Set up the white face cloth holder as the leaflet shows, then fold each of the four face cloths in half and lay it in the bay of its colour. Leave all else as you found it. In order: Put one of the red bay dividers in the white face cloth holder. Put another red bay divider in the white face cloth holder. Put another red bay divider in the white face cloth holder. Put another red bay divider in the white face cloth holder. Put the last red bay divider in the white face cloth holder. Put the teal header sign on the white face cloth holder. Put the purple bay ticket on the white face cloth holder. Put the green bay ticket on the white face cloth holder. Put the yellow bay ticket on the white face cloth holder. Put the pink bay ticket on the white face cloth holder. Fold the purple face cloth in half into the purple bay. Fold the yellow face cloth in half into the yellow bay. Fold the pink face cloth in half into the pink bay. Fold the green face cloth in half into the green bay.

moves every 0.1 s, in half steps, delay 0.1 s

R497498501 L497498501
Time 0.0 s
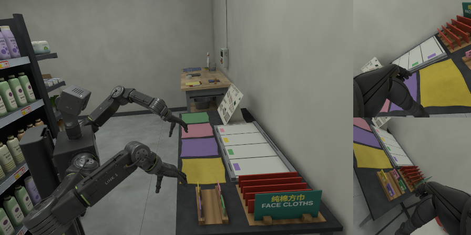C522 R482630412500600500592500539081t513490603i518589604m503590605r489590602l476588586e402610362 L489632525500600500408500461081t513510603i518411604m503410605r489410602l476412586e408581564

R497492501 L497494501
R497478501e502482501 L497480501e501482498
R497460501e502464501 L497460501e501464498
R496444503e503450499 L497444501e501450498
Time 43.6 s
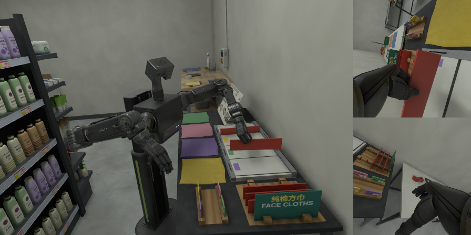C522 R473616425500600500586500448081t513490603i518589604m503590605r489590602l476588586e386597460 L585659535549587493532489594000t514466605i519453607m504455605r490459603l477459592e567599628

L501498626
L500500624
L500500624
L500500624
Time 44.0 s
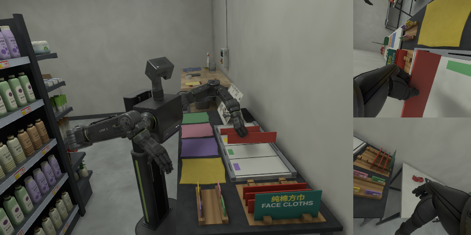C522 R473616425500600500586500448081t513490603i518589604m503590605r489590602l476588586e386597460 L585658555549587493532489594000t514466605i519453607m504455605r490459603l477459592e557604648

L500500624
L500500624
L500498624t498468482i497521490r501508496
L500498624e400552561
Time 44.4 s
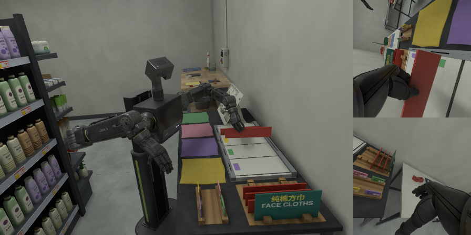C522 R473616425500600500586500448081t513490603i518589604m503590605r489590602l476588586e386597460 L585658574548587493532489594000t514466605i519453607m504455605r490459603l477459592e543611663

L501500622e403554552
L501500622e407554540
L501500622500500500500
L501500622
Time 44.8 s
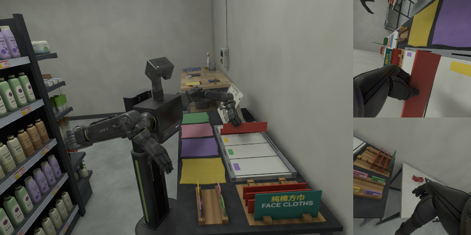C522 R473616425500600500586500448081t513490603i518589604m503590605r489590602l476588586e386597460 L586658594548587494532489594000t514466605i519453606m504455605r489459603l477459592e527619672

L500500624
L500500624
L501500622
L501500622e448496512
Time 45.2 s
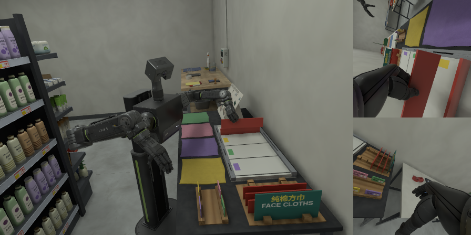C522 R473616425500600500586500448081t513490603i518589604m503590605r489590602l476588586e386597460 L586658613548587493533489594000t514466605i519453606m504455605r489459603l477459592e514625675

L501500622e454472513
L501502622e460450515
L501504622e468440512
L500512624t498468482r503509495e472440510
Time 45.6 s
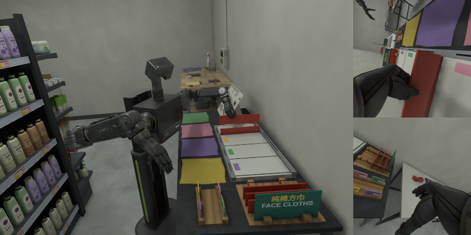C522 R473616425500600500586500448081t513490603i518589604m503590605r489590602l476588586e386597460 L586659632548587493533490594000t514466605i519453606m504455605r489459603l477459592e506622677

L501520622e485450506
L502536613
L502548599
L501554576t497468482m500505497r501508495
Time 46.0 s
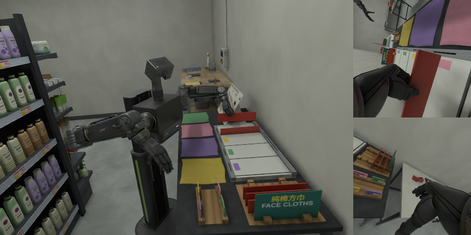C522 R473616425500600500586500448081t513490603i518589604m503590605r489590602l476588586e386597460 L587663651548587493533490594000t514466605i519453606m504455605r491459603l477459592e503614678

L500554555
L499538531
Lm500505498r500507496
hold
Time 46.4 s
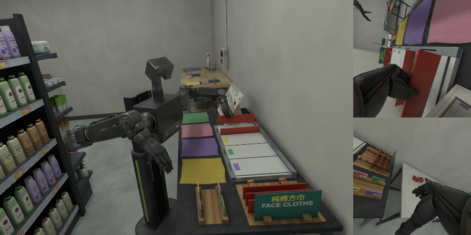C522 R473616426500600500586500448081t513490603i518589604m503590605r489590602l476588586e386597460 L587671659548587493533490594000t514466605i519453606m503455605r491459602l477459592e504615678

hold
hold
hold
Lr502508495
L499500497
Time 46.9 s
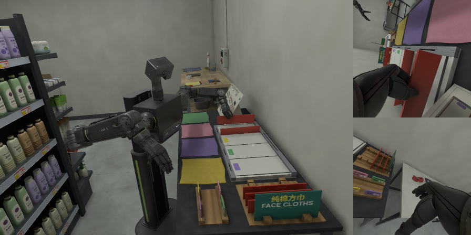C522 R473616425500600500586500448081t513490603i518589604m503590605r489590602l476588586e386597460 L587671660548587493533489594000t513466605i519453606m503455605r489458602l477459592e504616678

hold
hold
hold
hold
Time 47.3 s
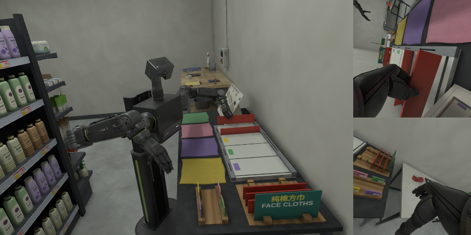C522 R473616425500600500586500448081t513490603i518589604m503590605r489590602l476588586e386597460 L587671659548587493532489594000t513466605i519453606m503455605r490458602l477459592e504616678

L499498502498498499500
L499500506498494499500
L498502512496490500500
L497504519495488502500
L497502519493490501500
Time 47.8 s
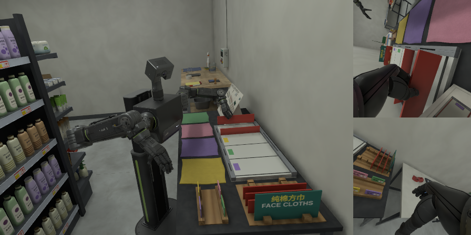C522 R473616425500600500586500448081t513490603i518589604m503590605r489590602l476588586e386597460 L587672661548587494529491595000t513466605i519453606m503455605r490458602l477459592e504616678

L499502515496492500500r501507496
L498500508497494501500
L498500504
hold
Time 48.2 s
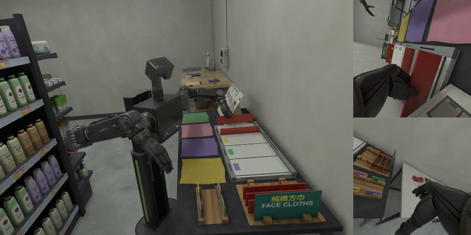C522 R473616426500600500586500448081t513490603i518589604m503590605r489590602l476588586e386597460 L587672663548588494525493597000t513466605i519453606m503455605r490458602l477459592e503617678

hold
L499502502
L499504502
L499508502498500499500
L499510502
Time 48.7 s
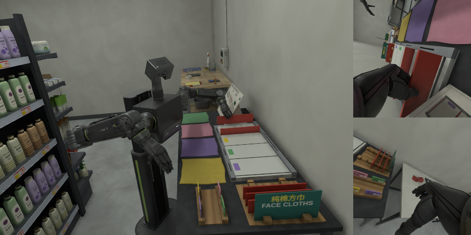C522 R473616425500600500586500448081t513490603i518589604m503590605r489590602l476588586e386597460 L586673663548588494525493597000t513466605i519453606m503455605r490458602l477459592e503617678

L499514502498498499500
L500514500
L498516499
L498514499
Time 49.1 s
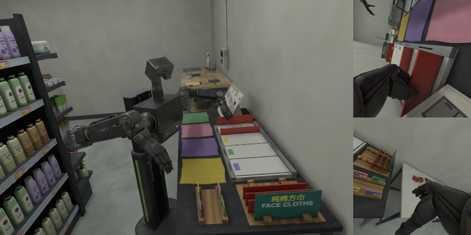C522 R473616425500600500586500448081t513490603i518589604m503590605r489590602l476588586e386597460 L587675663548588493524494597000t513466605i519453606m503455605r490458602l477459592e503617678

L498512499
L498510499
hold
hold
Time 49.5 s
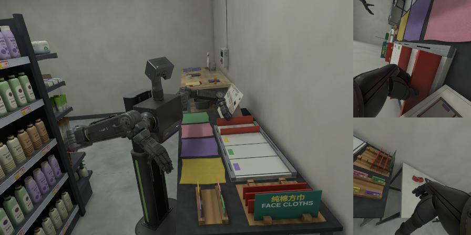C522 R473616425500600500586500448081t513490603i518589604m503590605r489590602l476588586e386597460 L586677663548588493524494597000t513466605i519453606m503455605r490458602l477459592e504618678

hold
hold
L500502500
L500506500
L500510500
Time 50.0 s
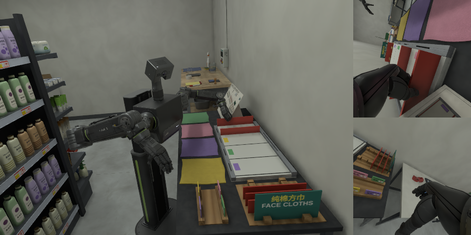C522 R473616425500600500586500448081t513490603i518589604m503590605r489590602l476588586e386597460 L587678663548588493524494597000t513466605i519453606m503455605r490458602l477459592e504618678

L498510499
L498510499
L498510499
L500510500
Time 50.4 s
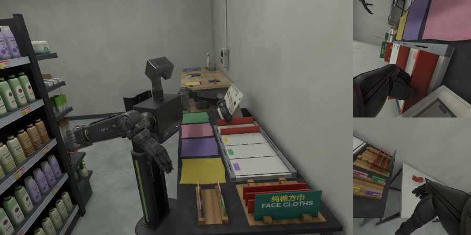C522 R473616425500600500586500448081t513490603i518589604m503590605r489590602l476588586e386597460 L586680663548588493524494597000t513466605i519453606m503455605r490458602l477459592e504619678

L500510500
L497508501
L497504501
hold
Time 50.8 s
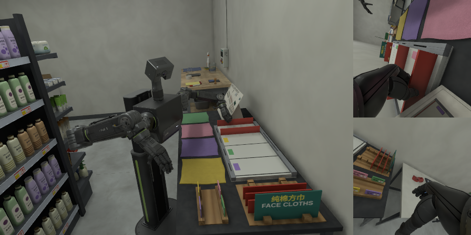C522 R473616425500600500586500448081t513490603i518589604m503590605r489590602l476588586e386597460 L587681663548587493524494597000t513466605i519453606m503455605r490458602l477459592e505619678

hold
Lt499476489i498516493m501504498r501505497
Lt499491497i499506498m500502499r500502499
Lt500501500i500499500m500499500r500499500l500499500
Lt500501500i500498500m500498500r500498500l500498500
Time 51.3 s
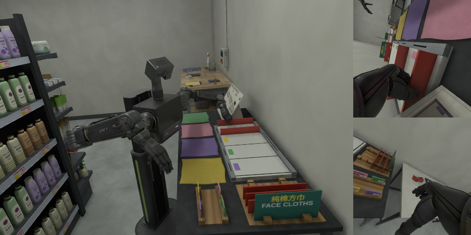C522 R472616425500600500586500448081t513490603i518589604m503590605r489590602l476588586e386597460 L586681663548587493524494597002t513468605i518453606m503455605r489458602l477459592e505619678

Lt500501500i500498500m500497500r500498500l500497500
L500502500t500501500i500498500m500497500r500497500l500497500
Lt500505499i500495499m500495500r500493500l499493500
Lt500506499i500494499m500494500r500493500l500489500
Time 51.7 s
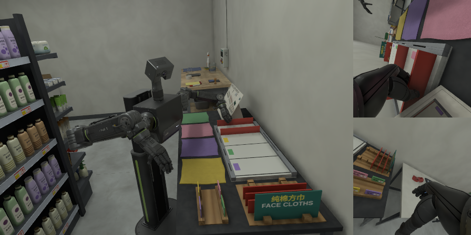C522 R473616425500600500586500448081t513490603i518589604m503590605r489590602l476588586e386597460 L586682663548587493524494597007t513470606i518450607m503452605r490455602l477456592e505619678

Li500497499m500496500r500493500l500491500
Lt500502500l500494500
Ll500498500
Li500501500
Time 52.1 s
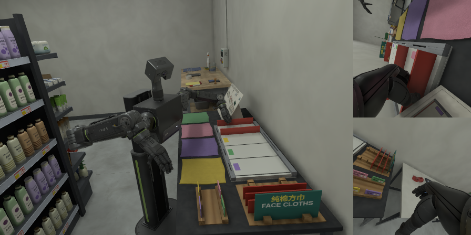C522 R473616425500600500586500448081t513490603i518589604m503590605r489590602l476588586e386597460 L586682663548587493524494597016t513475605i518446605m503447605r489447602l477445592e505619678

hold
hold
hold
L497476501
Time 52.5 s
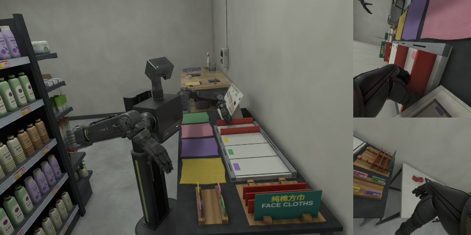C522 R473616425500600500586500448081t513490603i518589604m503590605r489590602l476588586e386597460 L586682663548587493524494597016t513475605i518447605m503447605r489447602l477445592e505619678

L495452497
L496430491
L498420474
L506428439
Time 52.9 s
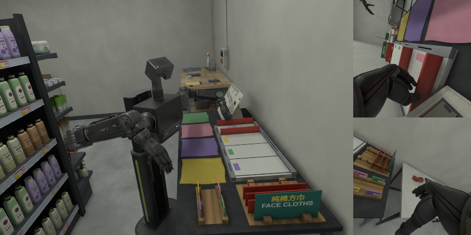C522 R473616425500600500586500448081t513490603i518589604m503590605r489590602l476588586e386597460 L586674663548587494524494597016t513475605i518447605m503447605r489447602l477445592e503618678

L512440404
L515462382499500502500
L514480375
L511492376498502504500
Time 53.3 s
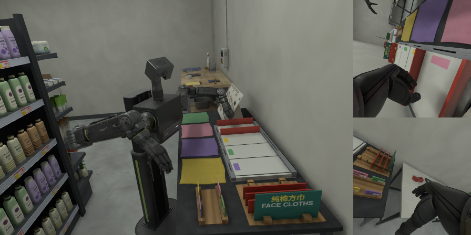C522 R473616425500600500586500448081t513490603i518589604m503590605r489590602l476588586e386597460 L588665648548588494523494597016t513475605i518447605m503447605r489447602l477445592e503614678

L510496378
L509498380498502504500
L508498379
L508500377496502503500
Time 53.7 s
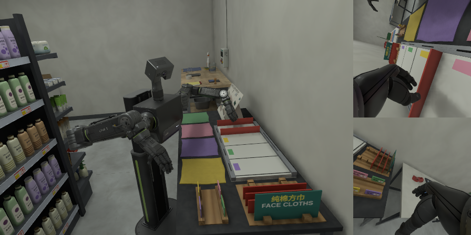C522 R473616425500600500586500448081t513490603i518589604m503590605r489590602l476588586e386597460 L590665629546589494524494597016t513475605i518447605m503447605r489447602l477445592e509612678

L508500377496502503500
L508498377
L508498379498502504500
L508498377
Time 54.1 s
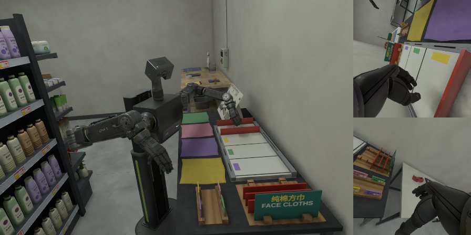C522 R473616425500600500586500448081t513490603i518589604m503590605r489590602l476588586e386597460 L592665609545589493525496597016t513475605i518447605m503447605r489447602l477445592e519611675

L508500377
L507500376499500502500
L506500378498502504500
L505498375
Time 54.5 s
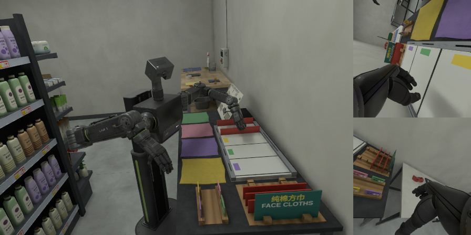C522 R473616425500600500586500448081t513490603i518589604m503590605r489590602l476588586e386597460 L593665589543590492525496597016t513475605i518447605m503447605r489447602l477445592e532611669

L505498375
L505500375498500504500
L505500375e585504421
L503500374498500504500e580502412
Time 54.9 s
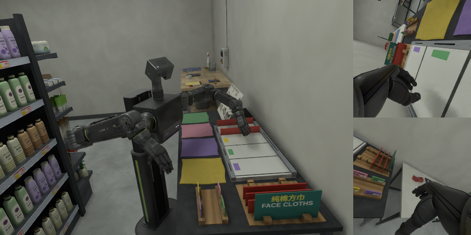C522 R473616425500600500586500448081t513490603i518589604m503590605r489590602l476588586e386597460 L594665569541591492526497597016t513475605i518447605m503447605r489447602l477445592e547613659

L503498374e575496409
L503498374499502502500e569498403
L503500374499502502500
L501500373
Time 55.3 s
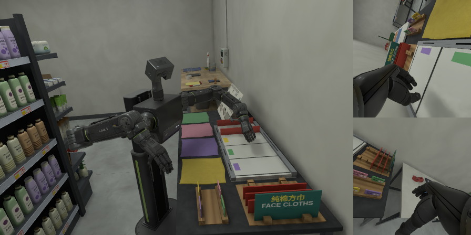C522 R473616425500600500586500448081t513490603i518589604m503590605r489590602l476588586e386597460 L595666548539592491526498596016t513475605i518447605m503447605r489447602l477445592e559613645

L502502371499502502500
L501500370
L501500370498500504500
L499500369
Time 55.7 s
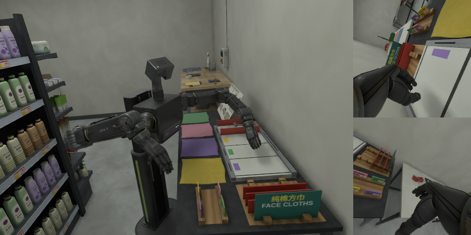C522 R473616425500600500586500448081t513490603i518589604m503590605r489590602l476588586e386597460 L596666527538592491527498596016t513475605i518447605m503447605r489447602l477445592e568614627

L499502374496500503500e519506378
L499502390e511500392
L499502415497502501500
L499500447
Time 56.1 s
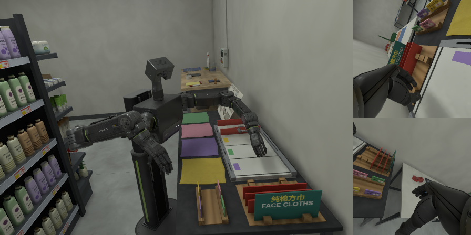C522 R473616425500600500586500448081t513490603i518589604m503590605r489590602l476588586e386596460 L596667507536593490527500596016t513475605i518447605m503447605r489447602l477445592e572615607

hold
hold
hold
hold
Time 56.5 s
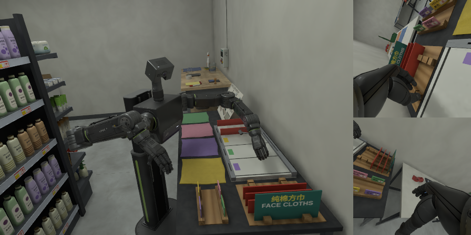C522 R473616425500600500586500448081t513490603i518589604m503590605r489590602l476588586e386597460 L596667502536593489528500596016t513475605i518447605m503447605r489447602l477445592e572615600

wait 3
L499500506
hold
hold
L500498504
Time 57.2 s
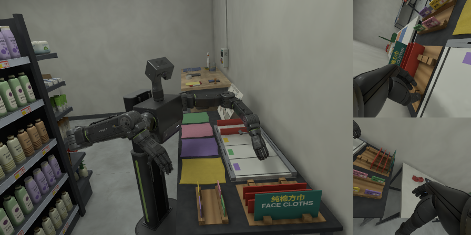C522 R473616425500600500586500448081t513490603i518589604m503590605r489590602l476588586e386597460 L596667503536593489528500596016t513475605i518447605m503447605r489447602l477445592e572615601

hold
hold
B502497500
B507488500
B515475501
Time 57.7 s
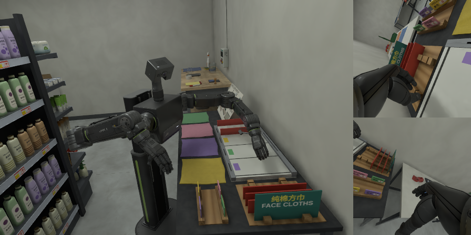C522 R473616425500600500586500448081t513490603i518589604m503590605r489590602l476588586e386597460 L596667503536593489528500596016t513475605i518447605m503447605r489447602l477445592e572615600

B522463501
B527455501
B529450501
B529450502
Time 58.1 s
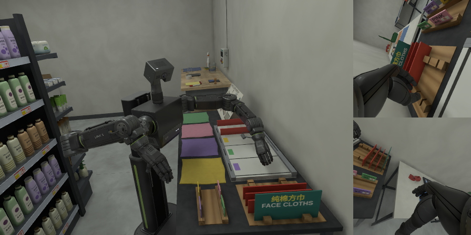C522 R473616408500600500586500448081t513490603i518589604m503590605r489590602l476588586e386597443 L596667486536593489528500596016t513475605i518447605m503447605r489447602l477445592e572615584

B527455501
B523463501
B516473501
B508486501
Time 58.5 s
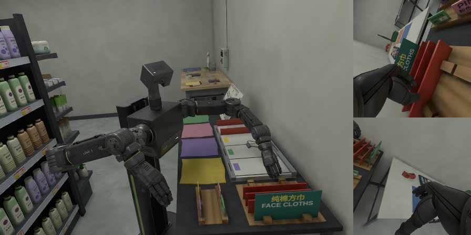C522 R473617384500600501586500449081t513490603i518589604m503590605r489590602l476588586e386597420 L596667463536593490527500596016t513475605i518447605m503447605r489447602l477445592e572615562

hold
hold
hold
hold
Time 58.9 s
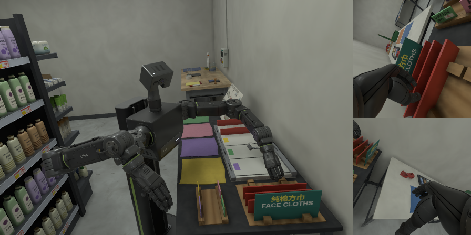C522 R473616382500600500586500449081t513490603i518589604m503590605r489590602l476588586e386597416 L596666461536593489527500596016t513475605i518447605m503447605r489447602l477445592e572615559

hold
hold
hold
hold
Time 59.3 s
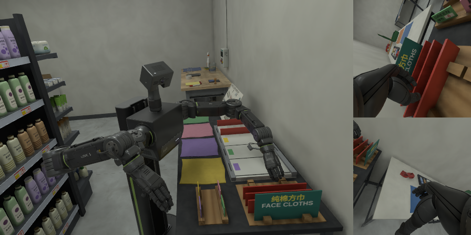C522 R473617381500600500586500449081t513490603i518589604m503590605r489590602l476588586e386597416 L596667460536593490527500596016t513475605i518447605m503447605r489447602l477445592e572615558

hold
hold
hold
L498506499
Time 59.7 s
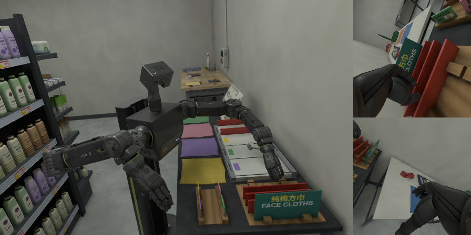C522 R473616381500600500586500449081t513490603i518589604m503590605r489590602l476588586e386597416 L596667460536593490527500596016t513475605i518447605m503447605r489447602l477445592e572615558

L496514498
L496526495
L495534493
L496542495
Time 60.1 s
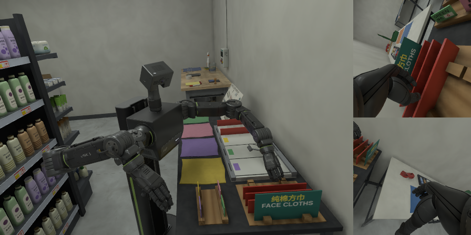C522 R473616381500600500586500449081t513490603i518589604m503590605r489590602l476588586e386597416 L596669459536593490527500596016t513475605i518447605m503447605r489447602l477445592e572616557

L496544498
L497546501
L499544502
L499538502
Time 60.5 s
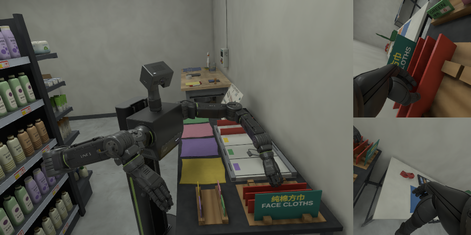C522 R473616381500600500586500449081t513490603i518589604m503590605r489590602l476588586e386597416 L595676458536593490527500596016t513475605i518447605m503447605r489447602l477445592e571619556

L499530502
L498518504
L500510504
hold
